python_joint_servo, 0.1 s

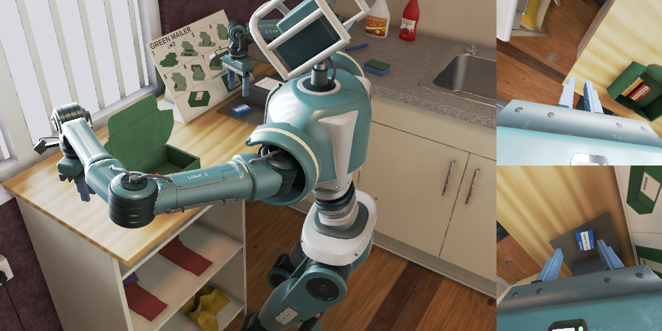R joints 113 74 -111 106 -83 89 -33, 415 -388 1017, 0 1 -100, 89 -45 -1, 65. L joints 105 56 -97 90 -82 95 -139, 494 323 1060, 0 0 -100, 13 -99 0, 18. Torso joints 416. Base. Camera -248 1047 1832, 33 -74 -59, -92 -40 -1
right.servo_j([1.978, 1.297, -1.943, 1.842, -1.453, 1.561, -0.582])
right.gripper.move(0.065)
left.servo_j([1.827, 0.973, -1.690, 1.567, -1.426, 1.661, -2.423])
left.gripper.move(0.018)
torso.move(0.416)
base.move(0.000, 0.000, 0.000)

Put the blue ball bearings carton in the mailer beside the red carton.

right.servo_j([1.926, 1.328, -1.964, 1.804, -1.500, 1.508, -0.641])
